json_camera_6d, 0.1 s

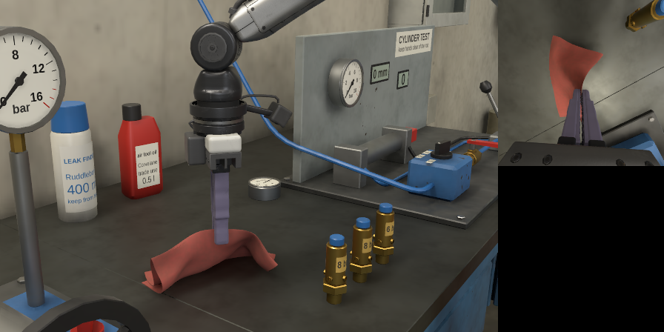R -37 87 732, 0 96 28, 25 27 -93, 2. Camera 361, 0 -96 -28
{"arm": {"position": [-0.037, 0.087, 0.732], "rotation": [0.968, -0.072, 0.240, 0.251, 0.272, -0.929], "gripper": 0.002}}

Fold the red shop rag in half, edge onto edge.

{"arm": {"position": [-0.033, 0.100, 0.717], "rotation": [0.968, -0.071, 0.240, 0.251, 0.271, -0.929], "gripper": 0.003}}
